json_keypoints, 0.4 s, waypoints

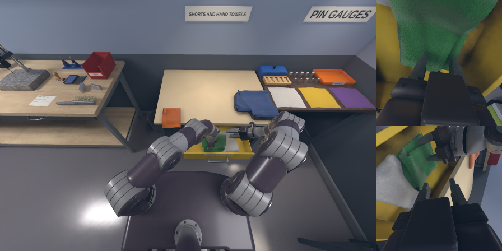R 451 -289 836, 29 76 -58, 19 55 81, 51. L 426 -157 708, 5 -1 -100, -100 0 -5, 56. Base. Head 0 56. Camera 14 -3 1592, 56 0 -83, 0 -100 0
{"right": {"points": [416.7, -380.2, 905.7, 444.5, -308.1, 807.4, 457.8, -269.4, 864.8]}, "left": {"points": [419.9, -155.6, 828.0, 387.7, -157.4, 706.4, 463.4, -157.3, 710.0]}, "base": [0.0, 0.0, 0.000], "head": [0.002, 0.979]}

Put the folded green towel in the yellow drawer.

{"left": {"points": [418.7, -156.5, 816.5, 387.2, -157.9, 694.7, 462.8, -157.9, 698.7]}}
